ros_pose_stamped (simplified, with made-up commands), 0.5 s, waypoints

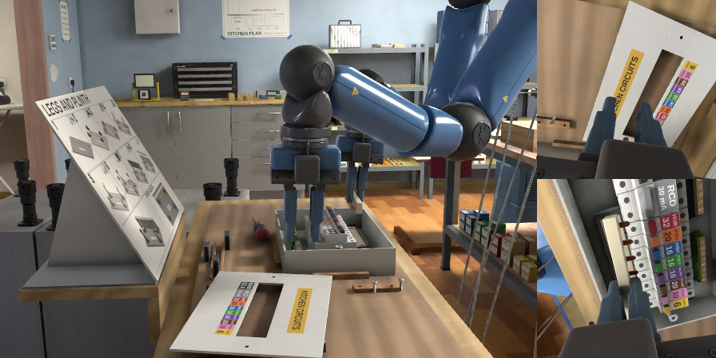R 414 88 121, 9 3 -100, 99 -7 9, 10. L 561 472 164, 3 2 -100, 100 -1 3, 25. Base. Camera 645 1301 414, -4 -98 -20, -100 5 -1
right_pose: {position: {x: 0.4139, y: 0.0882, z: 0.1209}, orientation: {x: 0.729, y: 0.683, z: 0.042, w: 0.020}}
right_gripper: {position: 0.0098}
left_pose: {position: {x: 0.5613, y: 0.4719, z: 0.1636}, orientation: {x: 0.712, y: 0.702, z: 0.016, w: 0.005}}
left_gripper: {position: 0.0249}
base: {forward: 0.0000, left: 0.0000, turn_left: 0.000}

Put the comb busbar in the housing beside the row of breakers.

right_pose: {position: {x: 0.4091, y: 0.0887, z: 0.0696}, orientation: {x: 0.706, y: 0.708, z: -0.020, w: 0.021}}
right_gripper: {position: 0.0000}
left_pose: {position: {x: 0.5619, y: 0.4720, z: 0.1634}, orientation: {x: 0.712, y: 0.702, z: 0.016, w: 0.005}}
base: {forward: 0.0001, left: -0.0001, turn_left: 0.000}
